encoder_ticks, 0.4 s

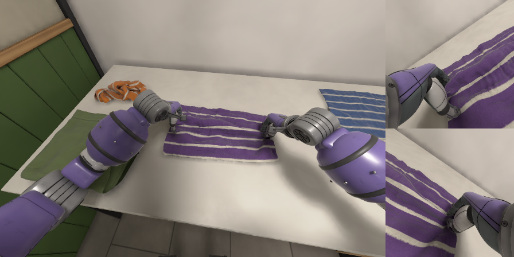R joints 42 52 -25 116 28 -70 48, 499 -275 814, 3 5 -100, 99 -15 2, 0, tips 14 49 120, 22 57 125, 4 58 124, -13 52 122. L joints 61 23 -43 101 19 -76 38, 559 65 816, 2 -6 -100, -99 15 -3, 66, tips 15 -7 124, 21 -87 126, 4 -88 125, -13 -86 122. Torso joints 406. Base. Head 0 52. Camera 169 0 1279, 62 0 -79, 0 -100 0
2521,2644,1761,3366,2366,1252,2598,0,14,49,120,22,57,125,4,58,124,-13,52,122,2745,2313,1564,3202,2269,1182,2479,66,15,-7,124,21,-87,126,4,-88,125,-13,-86,122,406,0,0,2048,2048,2640

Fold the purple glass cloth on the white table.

2521,2643,1760,3362,2367,1254,2597,0,21,78,102,19,34,114,5,46,119,-13,52,122,2739,2314,1562,3200,2262,1192,2481,19,17,-37,121,21,-69,124,4,-73,124,-13,-75,122,406,0,0,2048,2048,2641
